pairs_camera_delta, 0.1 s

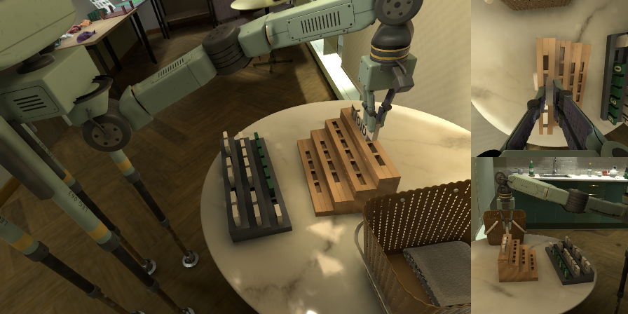R 321 -85 588, 18 73 65, -98 13 13, 11. Base. Camera 1346, -19 -73 -65

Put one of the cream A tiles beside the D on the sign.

position x=+13 y=+18 z=+17 rotation rx=+0.1 ry=+0.7 rz=-0.1 grip=-11 | base forward=+0 left=+0 turn_left=+0.0
